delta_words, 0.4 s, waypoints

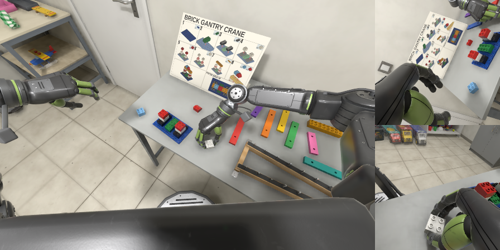R 89 540 256, 7 93 -37, -98 0 -17, 26, tips 15 27 124, 24 67 125, 7 68 125, -10 40 63, -21 39 57. L -326 352 320, 7 88 46, -86 29 -43, 44, tips 15 -17 124, 24 -76 125, 6 -77 125, -10 -40 66, -21 -39 59. Base. Head -3 57. Camera 1358, 0 84 54, 100 0 0

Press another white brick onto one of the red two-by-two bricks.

R up 8 tipaway 0 close 15t503529489i498484495m499485494r500500495l501500497 L right 0 open 1t500499500i500501500r500500500l500500500 B500500500 E501500
